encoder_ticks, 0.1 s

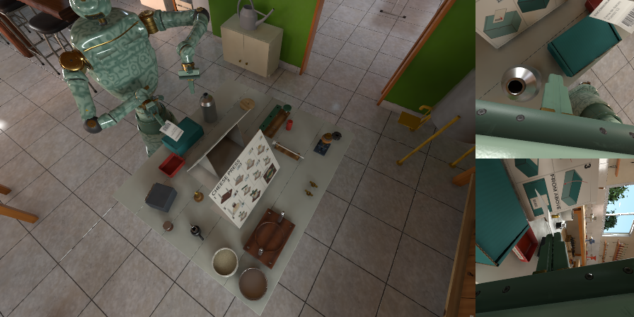R joints 54 31 -86 123 20 -120 35, 492 -114 199, 94 -12 -32, 32 3 95, 0. L joints 102 44 -97 111 105 -74 45, 499 123 268, 29 -31 -91, -70 -71 2, 0. Torso joints 370. Base. Camera 1350 -394 1156, -36 35 -87, 75 66 -4
2667,2399,1069,3443,2279,678,2452,0,3207,2554,950,3314,3242,1202,2563,0,370,0,0,2048

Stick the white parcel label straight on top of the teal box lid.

2596,2273,1076,3334,2257,557,2510,0,3157,2481,949,3243,3193,1241,2528,0,370,0,0,2048
